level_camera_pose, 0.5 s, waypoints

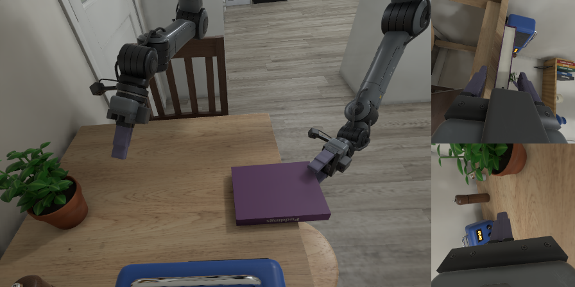R -251 381 383, -29 72 -63, -4 65 76, 0. L 210 531 402, -76 0 -66, 0 -100 0, 70. Camera 1285, -6 69 72, 100 8 0
R437595346471572437496565576000 L553633350424500434500400500070

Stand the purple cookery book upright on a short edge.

L546633345426500433500400500023
